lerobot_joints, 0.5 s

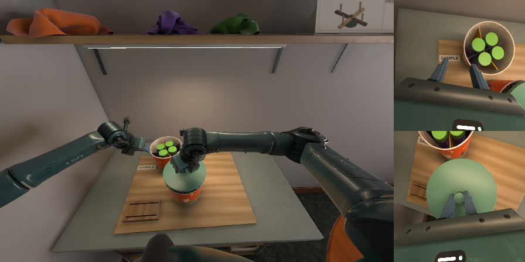R joints 71 31 -82 113 -124 84 60, 453 -52 198, 35 13 -93, 35 -94 0, 21. L joints 69 34 -76 87 -125 64 34, 609 125 192, 49 -19 -85, -35 -94 0, 52. Torso joints 484. Base. Camera 114 -20 627, 78 -19 -59, -23 -97 0
{"right_j1.pos": 71.1, "right_j2.pos": 30.9, "right_j3.pos": -81.9, "right_j4.pos": 113.2, "right_j5.pos": -124.4, "right_j6.pos": 83.8, "right_j7.pos": 60.3, "right_grip.pos": 19, "left_j1.pos": 69.0, "left_j2.pos": 33.7, "left_j3.pos": -75.6, "left_j4.pos": 87.1, "left_j5.pos": -124.6, "left_j6.pos": 64.3, "left_j7.pos": 34.1, "left_grip.pos": 47, "t1.pos": 483.8, "forward.pos": 0.0, "left.pos": 0.0, "turn_left.pos": 0.0}

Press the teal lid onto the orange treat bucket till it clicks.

{"right_j1.pos": 70.4, "right_j2.pos": 30.7, "right_j3.pos": -82.5, "right_j4.pos": 112.6, "right_j5.pos": -125.3, "right_j6.pos": 82.7, "right_j7.pos": 59.8, "right_grip.pos": 0, "left_j1.pos": 69.0, "left_j2.pos": 33.7, "left_j3.pos": -75.6, "left_j4.pos": 87.1, "left_j5.pos": -124.6, "left_j6.pos": 64.2, "left_j7.pos": 34.1, "left_grip.pos": 47, "t1.pos": 483.8, "forward.pos": -0.1, "left.pos": 0.0, "turn_left.pos": 0.0}
